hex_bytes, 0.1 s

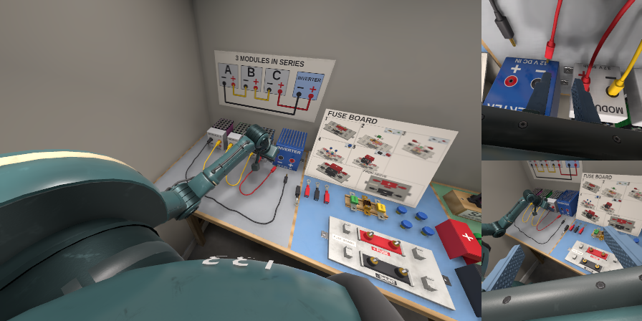R 404 86 -64, -26 40 88, 96 2 28, 110. L 117 475 524, 31 85 43, -82 1 58, 30. Base. Head 34 43. Camera 566, 0 68 73, 100 0 0

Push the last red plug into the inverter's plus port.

80080080080080080000081C7D686180780F815BAA800800800800800
